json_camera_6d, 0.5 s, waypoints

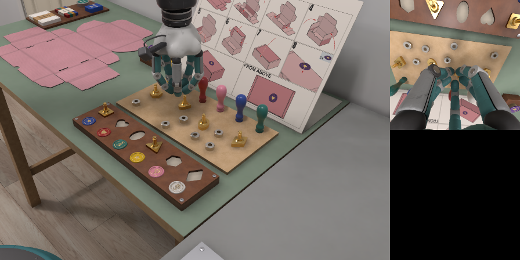R -37 -97 850, -1 79 61, 1 -61 79, 17, tips 0 -16 147, 15 -5 147, 10 13 147, -10 14 146, -16 -5 147. Camera 527, 1 -79 -61
{"arm": {"position": [-0.037, -0.097, 0.850], "rotation": [-1.000, -0.014, 0.004, 0.012, -0.608, 0.794], "gripper": 0.017, "thumb": [0.000, -0.016, 0.147], "index": [0.015, -0.005, 0.147], "middle": [0.010, 0.013, 0.147], "ring": [-0.010, 0.014, 0.146], "little": [-0.016, -0.005, 0.147]}}

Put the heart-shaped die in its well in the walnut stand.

{"arm": {"position": [-0.025, -0.117, 0.884], "rotation": [-0.981, 0.113, -0.159, -0.195, -0.601, 0.775], "gripper": 0.017, "thumb": [0.000, -0.017, 0.147], "index": [0.015, -0.004, 0.147], "middle": [0.010, 0.013, 0.147], "ring": [-0.010, 0.014, 0.147], "little": [-0.016, -0.005, 0.146]}}
